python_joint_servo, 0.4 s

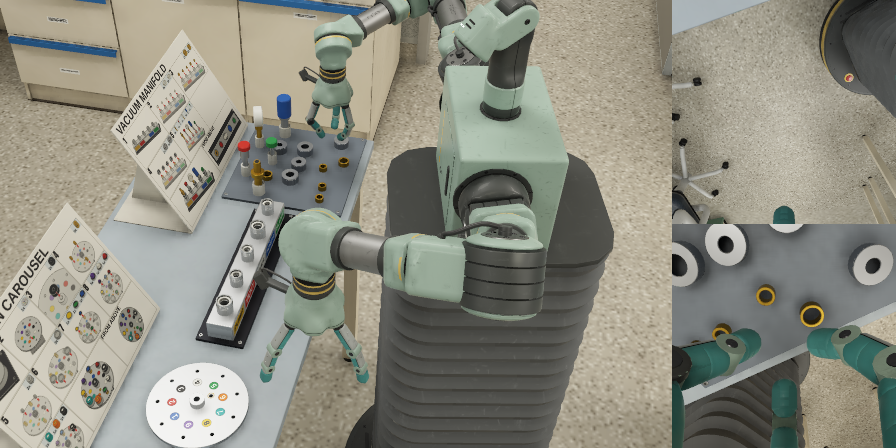R joints 66 91 -81 124 -126 92 -12, 307 -456 974, 0 0 -100, -95 -32 0, 35, tips 0 -25 147, 22 13 147, -22 13 146. L joints -9 126 11 130 -84 80 -72, 326 358 1162, 0 0 -100, 0 -100 0, 142, tips 0 82 147, 71 -41 147, -71 -41 147. Torso joints 456. Base. Camera 297 1178 2190, 0 -73 -68, -100 -1 1
right.servo_j([1.156, 1.591, -1.416, 2.168, -2.194, 1.611, -0.213])
right.gripper.move(0.035)
right.move_thumb(0.000, -0.025, 0.147)
right.move_index(0.022, 0.013, 0.147)
right.move_middle(-0.022, 0.013, 0.146)
left.servo_j([-0.165, 2.199, 0.186, 2.261, -1.474, 1.393, -1.260])
left.gripper.move(0.142)
left.move_thumb(0.000, 0.082, 0.147)
left.move_index(0.071, -0.041, 0.147)
left.move_middle(-0.071, -0.041, 0.147)
torso.move(0.456)
base.move(0.000, 0.000, 0.000)

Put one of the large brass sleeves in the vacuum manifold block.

right.servo_j([1.038, 1.617, -1.541, 2.131, -2.211, 1.340, 0.119])
right.gripper.move(0.036)
right.move_thumb(0.000, -0.026, 0.147)
right.move_index(0.023, 0.013, 0.147)
left.servo_j([-0.171, 2.201, 0.188, 2.258, -1.473, 1.392, -1.261])
